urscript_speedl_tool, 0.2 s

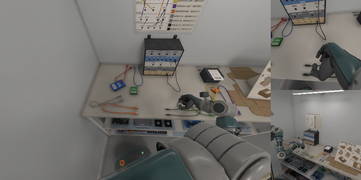R 271 548 274, -65 76 0, 26 22 94, 10, tips 17 29 106, 18 65 108, 7 44 74, -10 40 66, -22 39 60. Base. Camera 632, 0 82 58, 100 0 0

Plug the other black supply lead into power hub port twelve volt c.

speedl(in_tool([-0.013, -0.076, 0.037, -0.08, -0.37, -0.63]), a=5)
rq_move(226)
set_thumb([0.000, 0.000, 0.000])
set_index([0.000, 0.000, 0.000])
set_middle([0.000, 0.000, 0.000])
set_ring([0.000, 0.000, 0.000])
set_little([0.000, 0.000, 0.000])
set_base([0.000, 0.000, 0.00])
